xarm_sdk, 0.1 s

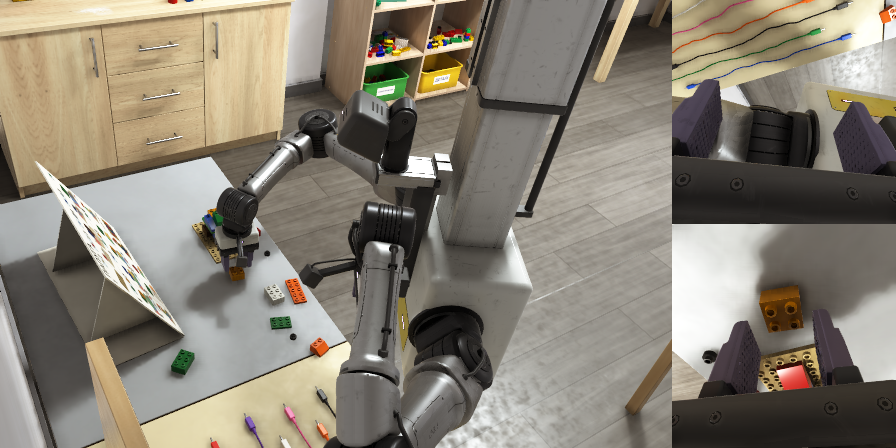R 440 -274 46, 0 -1 -100, 93 37 0, 45. L 199 222 427, 1 1 -100, 1 -100 -1, 94. Base. Camera 351 903 1182, -9 -76 -64, -99 2 11
right.set_servo_cartesian([440.3, -273.7, 46.5, -180.0, 0.3, 111.6])
right.set_gripper_position(411)
left.set_servo_cartesian([199.5, 221.7, 427.3, -179.4, -0.3, 0.5])
left.set_gripper_position(850)
base.move(0.0, 0.0, 0.0)

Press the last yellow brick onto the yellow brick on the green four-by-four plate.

right.set_servo_cartesian([440.3, -273.6, 46.9, -180.0, 0.2, 111.7])
left.set_servo_cartesian([199.4, 221.8, 427.2, -179.4, -0.3, 0.5])
